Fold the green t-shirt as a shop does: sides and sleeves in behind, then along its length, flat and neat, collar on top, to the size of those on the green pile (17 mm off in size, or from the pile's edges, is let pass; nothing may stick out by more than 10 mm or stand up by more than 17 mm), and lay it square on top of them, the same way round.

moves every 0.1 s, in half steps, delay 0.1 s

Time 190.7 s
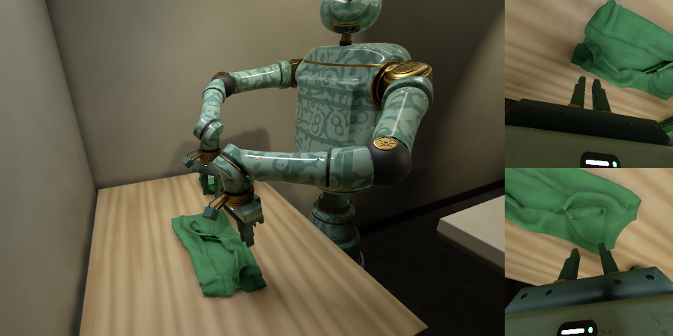C523 R467609447499600500410499543036e472529515 L497610387513599507444501583014e559546367

R513518528501462498500 L495518495495466505504
R515522525500460500500 L494520493495466505500
R513522526500460500500 L492520494495466505504
R512524522500460500500 L493520496495466505500
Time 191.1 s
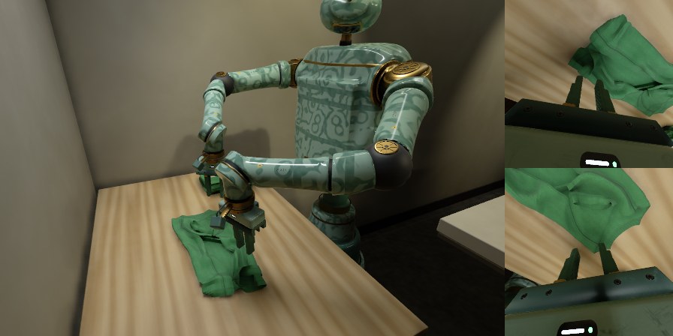C523 R470613452500600500401500517036e471529519 L495614386508600506426502567024e560548367

R509524520500462500500 L493520496495468503503
R508526516500464500500 L494520493495468503500
R508526514500466500500 L494518493495470505500
R507524513500468500500 L497516495495472505500
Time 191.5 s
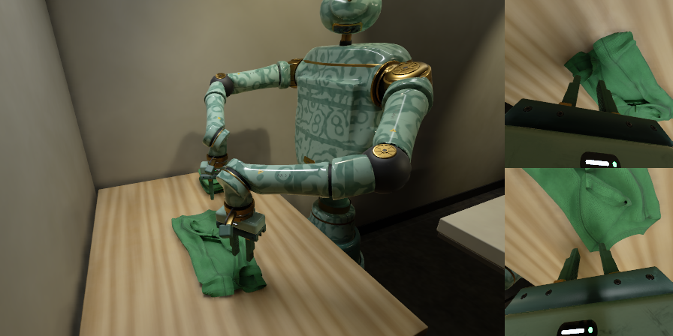C523 R472618456500600500401500489036e470531522 L494619384504600503412502548031e561550367

R504522509500470500500 L497514495497476503504
R504520507502474499500 L497512497497478503500
R503518505500480500500 L497510497497482503500
R503510503500488500500 L498506499499490502500
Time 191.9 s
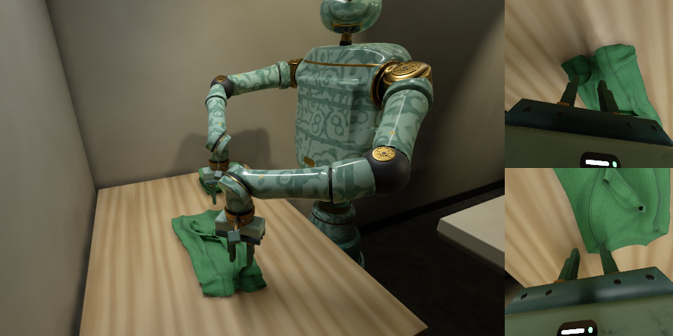C523 R473623458500600500405500468036e471533522 L493622383501600501405501531035e561551368

hold
hold
hold
R500502500 L501506498
R500506500 L501514498
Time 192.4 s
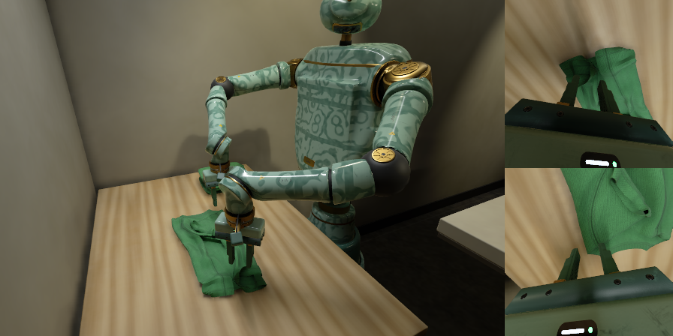C523 R473624459500600500407501463036e471533522 L492623383500600500404500527035e561552368

R500510500 L499524498
R500514500 L498530499
R500516500 L498532499
R500518500 L498530499
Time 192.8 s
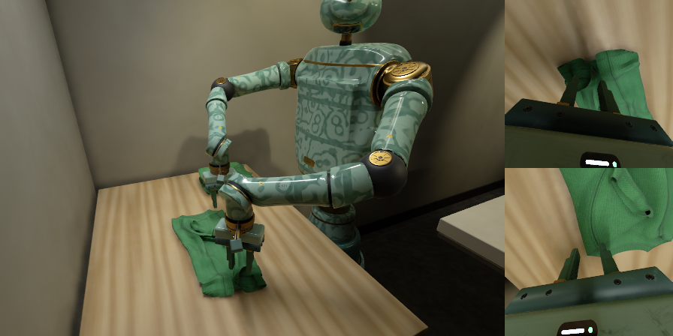C523 R473627459500600500407501463036e471535521 L492629382501600501404500527035e560555370

R500518500 L499526498
R502518501 L499520498498500501483
R502516501498500501500
R500514500 L500502500500500500480
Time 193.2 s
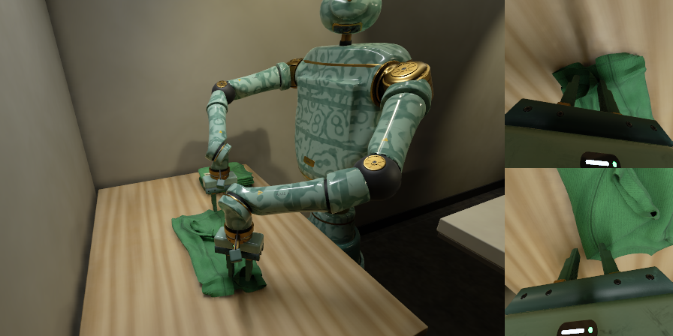C523 R473631459500600500407501463036e472538520 L492634382500600500404500527018e560557372

R500512500
R502508499
R500504500
hold
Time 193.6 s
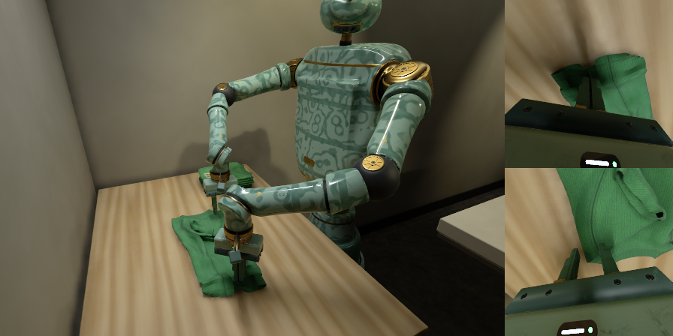C523 R473633458500600500407500463036e472539520 L492634382501600500404500527002e559557372

hold
hold
R502502501
R502506501
R500508500
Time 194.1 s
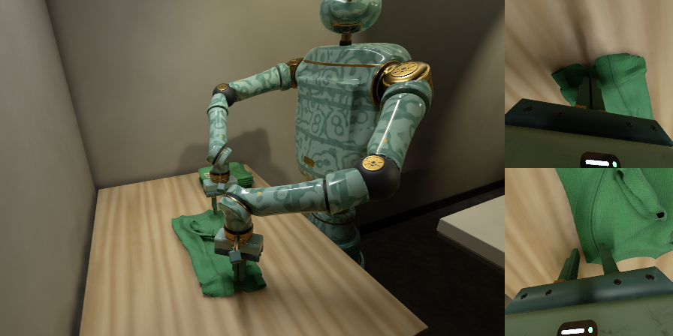C523 R473634459500600500407500463036e472539520 L492634382501600500404500527002e559557372

R500510500
R500508500
R500506500
R500504500
